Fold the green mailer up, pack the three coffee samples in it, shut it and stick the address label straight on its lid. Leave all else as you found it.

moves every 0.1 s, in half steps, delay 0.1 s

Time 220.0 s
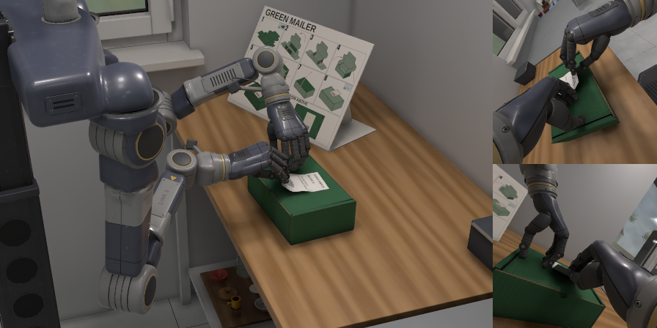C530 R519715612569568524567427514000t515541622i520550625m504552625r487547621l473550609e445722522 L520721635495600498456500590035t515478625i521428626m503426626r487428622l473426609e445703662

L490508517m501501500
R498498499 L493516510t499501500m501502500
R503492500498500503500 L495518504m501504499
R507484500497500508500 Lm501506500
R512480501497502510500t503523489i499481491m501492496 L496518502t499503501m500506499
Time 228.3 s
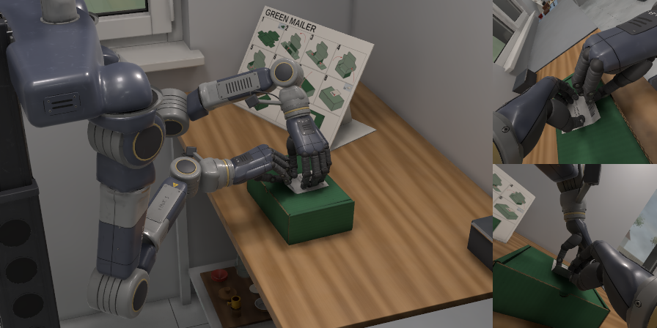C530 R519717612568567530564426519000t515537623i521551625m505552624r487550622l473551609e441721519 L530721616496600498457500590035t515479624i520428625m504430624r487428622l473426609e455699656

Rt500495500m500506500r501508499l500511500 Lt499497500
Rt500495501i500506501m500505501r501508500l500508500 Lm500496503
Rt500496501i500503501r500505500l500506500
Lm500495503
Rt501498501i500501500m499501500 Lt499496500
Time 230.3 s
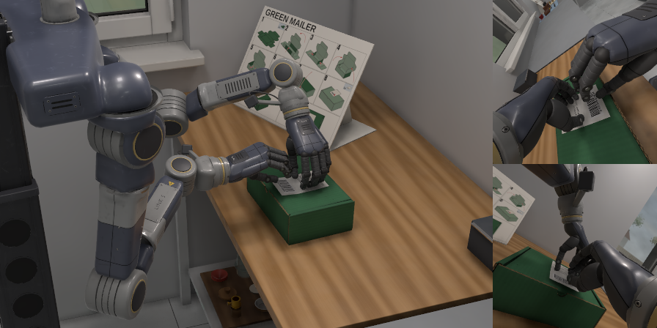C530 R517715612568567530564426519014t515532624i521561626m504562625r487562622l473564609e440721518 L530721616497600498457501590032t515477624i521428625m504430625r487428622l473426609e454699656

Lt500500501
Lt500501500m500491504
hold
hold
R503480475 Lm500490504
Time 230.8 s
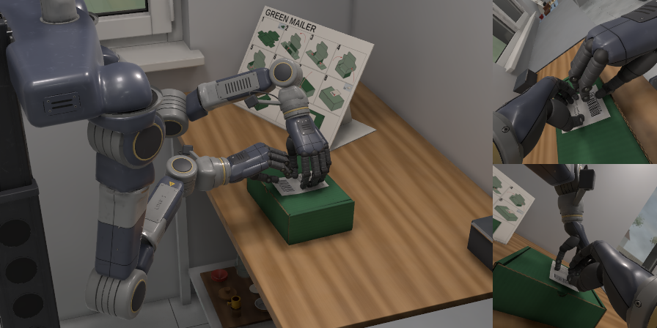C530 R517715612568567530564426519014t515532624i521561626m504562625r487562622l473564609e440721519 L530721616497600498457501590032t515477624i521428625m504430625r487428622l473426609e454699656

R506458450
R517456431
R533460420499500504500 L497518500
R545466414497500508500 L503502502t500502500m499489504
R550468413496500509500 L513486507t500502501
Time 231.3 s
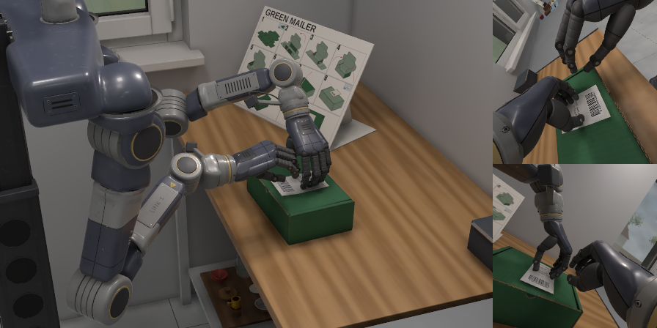C530 R521707598567568530565427519014t515532624i521561626m504562625r487562622l473564609e433718513 L530721616497600497457501590033t515477624i521428625m504430625r487428622l473426609e454699656

R547470418495500511500 L528486513t500501500
R540470428496500512500 L538496515m500500499
R527476445497500510500 L525510510t500499500m501507497
R518484464497500508500 L506516502m501508497
R517492473495500507500 L494500501m500508498
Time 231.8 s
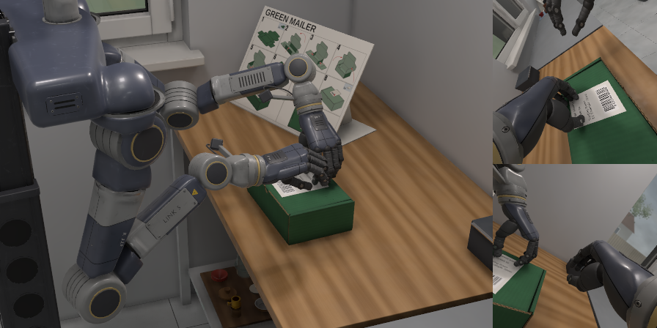C530 R533699577560575528572435522014t515532624i521561626m504562625r487562622l473564609e431719516 L537720619495600498457500590038t515478624i521428625m504422627r487428622l473426609e460694655

R518494478497500508500 L484484501m500507499
R512496487 L459482488
L434490475m499500500
L427500472m500499500
L436508476
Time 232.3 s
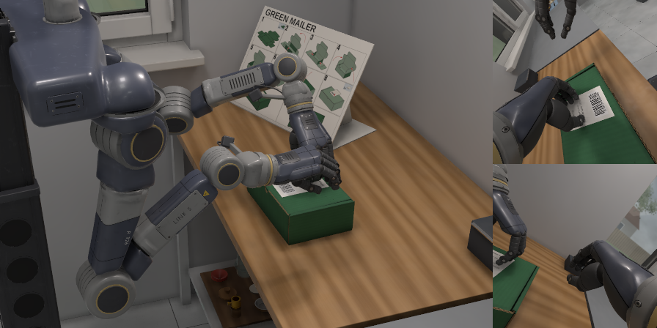C530 R537698572556579526575439523014t515532624i521561626m504562625r487562622l473564609e434720520 L529718616495600498457500590033t515478625i521428625m504430625r487428622l473426609e455699656

L462520485
L486526495
L496518499
hold
Lm500499501
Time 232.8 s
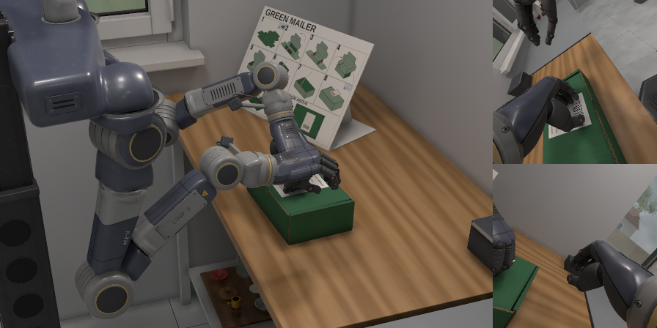C530 R537698572556579526575438523014t515532624i521561626m504562625r487562622l473564609e434720520 L520721613496600498457500590034t515478625i521428625m504429624r487428622l473426609e448705654

hold
Lt501500500
Lm500499502
hold
R496498499 Lm500498502
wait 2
R499500502
hold
L497488508500498503500m499497502
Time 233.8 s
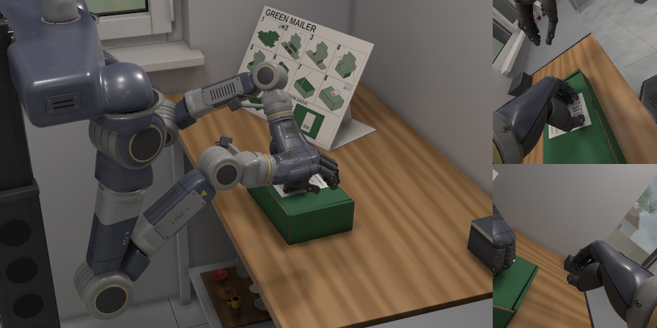C530 R536698572556579526575438523014t515532624i521561626m504562625r487562622l473564609e434720520 L520721613496600498457500590034t515478624i521428625m504430625r487428622l473426609e448705654

L499450519499496502500
L494428543494494501500m500499500e513474529
L485436573489490502500m501501499
L476448591486486502500
L474452597485484504500m500501499
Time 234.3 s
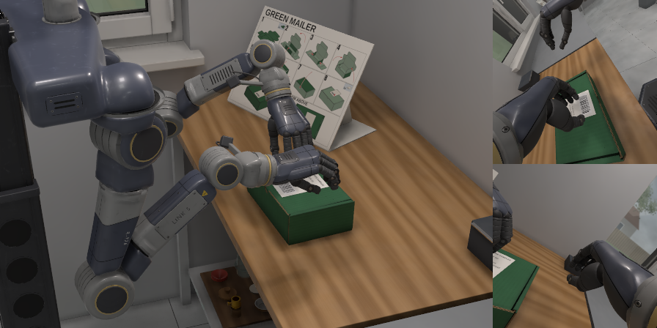C530 R537698572556579526575438523014t515532624i521561626m504562625r487562622l473564609e434720520 L518708625495600492451505587035t515478624i521428625m504428626r487428622l473426609e448701661

L477454597485486504500
L478454595485486504500e482480546
L482464573489488502500e482478546
L490484535e490488525
hold
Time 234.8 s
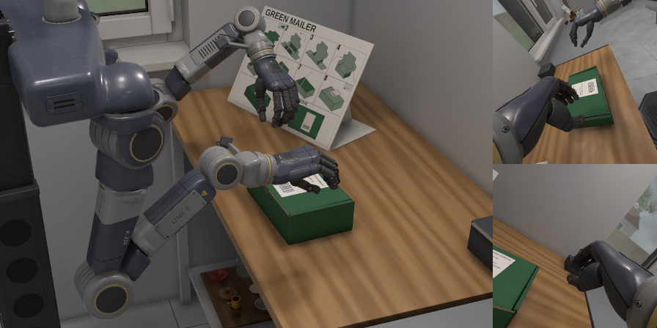C530 R537698572556579526575438523014t515532624i521561626m504562625r487562622l473564609e434720520 L513697647495598479440514579034t515478624i521428625m504428625r487428622l473426609e444698670

hold
hold
hold
hold
hold
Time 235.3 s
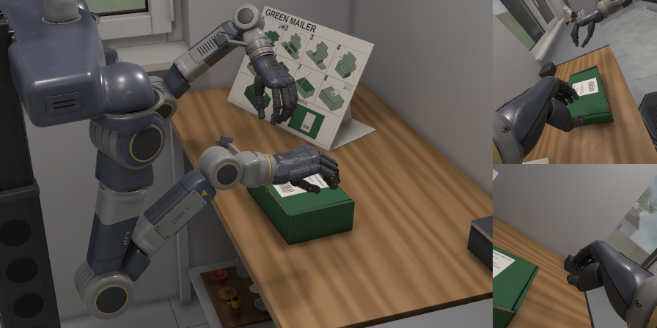C530 R537698572556579526575438523014t515532624i521561626m504562625r487562622l473564609e434720520 L513697647495598479440514579034t515478624i521428625m504428625r487428622l473426609e443698671

hold
hold
hold
hold
hold
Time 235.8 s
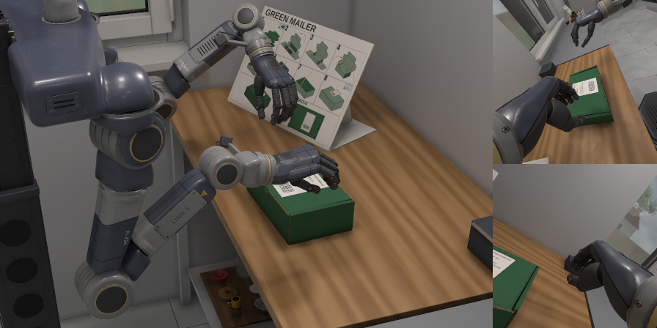C530 R537698572556579526575438523014t515532624i521561626m504562625r487562622l473564609e434720520 L513697647495598479440514579034t515478624i521428625m504428625r487428622l473426609e443698671

done
